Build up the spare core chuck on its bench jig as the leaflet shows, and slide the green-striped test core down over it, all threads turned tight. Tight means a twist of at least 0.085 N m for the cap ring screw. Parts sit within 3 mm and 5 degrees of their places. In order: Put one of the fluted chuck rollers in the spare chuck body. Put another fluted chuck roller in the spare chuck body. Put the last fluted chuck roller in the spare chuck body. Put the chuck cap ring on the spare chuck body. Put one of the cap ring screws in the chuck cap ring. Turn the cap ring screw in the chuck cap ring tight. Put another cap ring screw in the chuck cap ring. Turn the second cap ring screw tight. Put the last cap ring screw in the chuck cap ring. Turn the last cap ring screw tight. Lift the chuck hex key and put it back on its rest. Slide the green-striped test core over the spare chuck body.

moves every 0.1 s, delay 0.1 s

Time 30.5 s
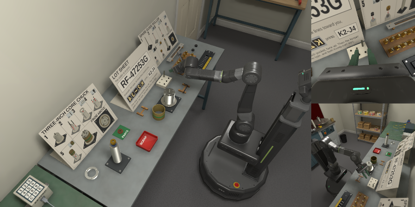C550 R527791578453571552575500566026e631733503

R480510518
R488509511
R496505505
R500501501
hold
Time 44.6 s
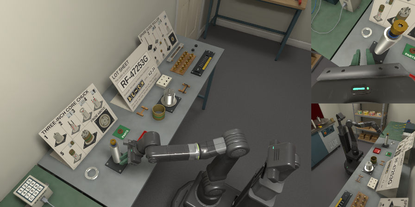C550 R456782392433574495492500600017e587729386

hold
hold
R499500499
R494502493500503500500
R486505485500505500500
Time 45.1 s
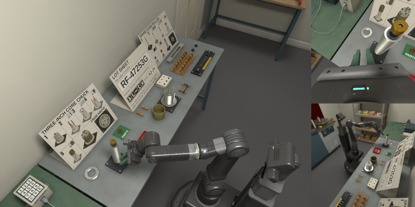C550 R456782392433574495493500600017e586729386

R477510477500508500500
R471513474500511500540
R466517478500513500540
R463521486500514501540
R462525497501514502540
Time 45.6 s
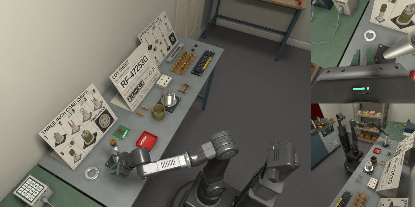C550 R440789380434574509513500599038e567730382

R463526507501513502540
R466526517500512502529
R469527524500512502500
R470526527500511503500
R472526526501510503500
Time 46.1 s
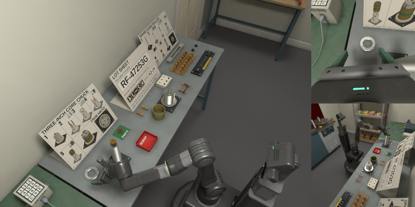C550 R420804388436572526537499593096e544737378

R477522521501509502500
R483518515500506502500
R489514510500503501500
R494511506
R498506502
